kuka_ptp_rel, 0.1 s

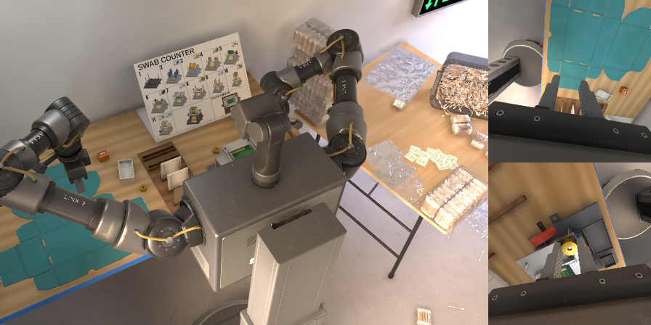R joints 103 39 -120 129 -67 -5 100, 404 -266 127, 0 0 -100, -97 24 0, 24. L joints 139 53 -126 127 -78 25 66, 410 370 312, 0 0 -100, 100 -3 0, 32. Torso joints 744. Base. Camera -602 486 1557, 54 -35 -77, -49 -87 5

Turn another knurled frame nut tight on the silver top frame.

R: PTP_REL {A1 -0.28, A2 0.20, A3 0.51, A4 -0.01, A5 -0.42, A6 0.04, A7 12.14}
R: GRIP(0.1)
